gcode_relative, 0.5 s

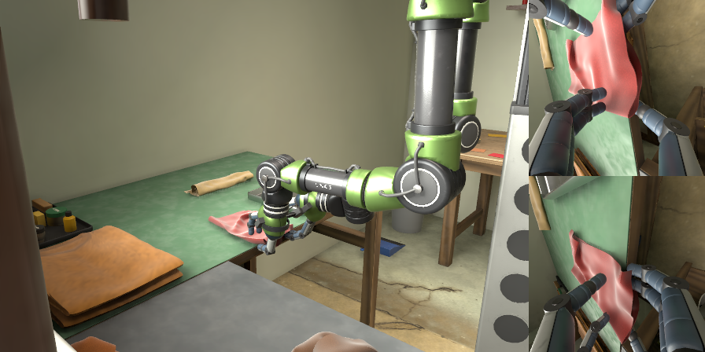R 448 3 19, 71 -6 -70, -70 6 -71, 29, tips 0 -23 146, 12 23 147, -12 23 147. L 474 107 19, 58 -41 -71, -58 40 -71, 29, tips 0 23 145, 12 -22 147, -12 -22 147. Base. Camera -74 1053 534, 46 -83 -30, -87 -48 -1

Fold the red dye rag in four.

T1 G91 G1 X-3.9 Y0.3 Z-3.1 A-0.2 B0.0 C0.1 S11.2
T1 M100 (thumb) 0.0 7.5 0.0
T1 M100 (index) 0.0 -7.1 0.0
T1 M100 (middle) 0.0 -7.1 0.0
T2 G91 G1 X-3.0 Y3.6 Z-4.4 A0.0 B0.0 C0.0 S10.8
T2 M100 (thumb) 0.0 -7.5 0.0
T2 M100 (index) 0.0 7.2 0.0
T2 M100 (middle) 0.0 7.2 0.0
